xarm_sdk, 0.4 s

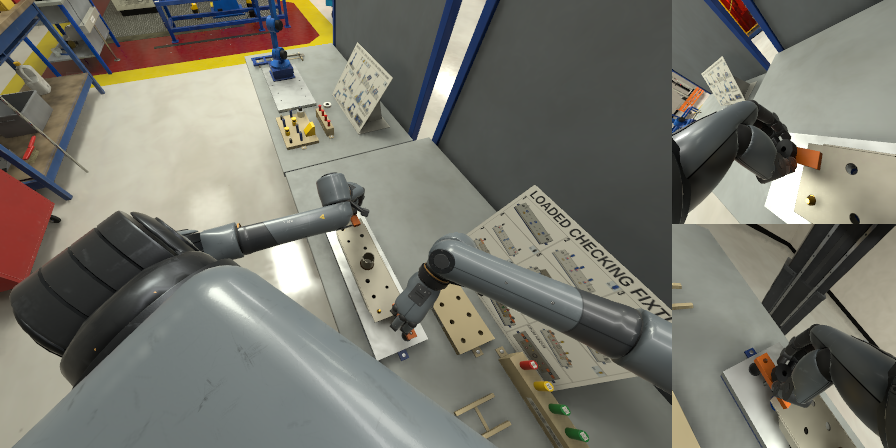R 322 -34 95, 0 0 -100, -98 19 0, 24, tips 16 27 123, 25 67 124, 6 68 123, -13 40 63. L 533 257 94, 0 1 -100, -99 -10 0, 24, tips 17 -27 123, 25 -68 124, 6 -67 123, -13 -40 62. Base. Camera 108 38 728, 46 31 -83, 56 -83 0
right.set_servo_cartesian([322.0, -34.2, 95.4, 179.9, -0.1, -101.1])
right.set_gripper_position(211)
right.move_thumb(16.3, 27.3, 122.6)
right.move_index(25.4, 67.3, 123.6)
right.move_middle(5.6, 68.1, 123.5)
right.move_ring(-13.2, 40.1, 62.8)
left.set_servo_cartesian([533.3, 256.7, 94.0, 179.8, 0.6, -84.0])
left.set_gripper_position(213)
left.move_thumb(16.9, -26.9, 122.8)
left.move_index(25.5, -68.0, 123.9)
left.move_middle(5.6, -66.7, 122.8)
left.move_ring(-13.2, -40.1, 61.8)
base.move(0.0, 0.0, 0.0)

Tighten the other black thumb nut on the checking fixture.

right.set_servo_cartesian([321.1, -33.0, 95.8, 179.6, -0.3, -146.7])
right.set_gripper_position(81)
right.move_thumb(20.3, 56.2, 112.6)
right.move_index(24.4, 53.2, 119.8)
right.move_middle(5.6, 53.1, 118.5)
right.move_ring(-13.2, 40.2, 58.7)
left.set_servo_cartesian([534.4, 257.1, 95.0, 179.5, 0.2, -128.3])
left.set_gripper_position(84)
left.move_thumb(20.0, -55.5, 111.8)
left.move_index(24.5, -53.1, 119.9)
left.move_middle(5.6, -54.9, 118.8)
left.move_ring(-13.2, -41.1, 57.9)
